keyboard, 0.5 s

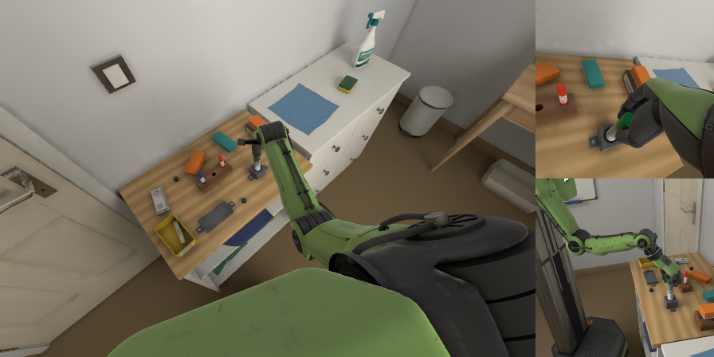R -41 686 494, -16 98 -13, -7 12 99, 18, tips 14 31 124, 24 63 125, 6 65 125, -10 43 55. Camera 814, 0 87 50, 100 0 0

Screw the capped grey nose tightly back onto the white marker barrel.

> a1 r1 w3 k11 q9 l8 z10 thumb -1 -16 3 index 0 10 1 middle 0 14 3
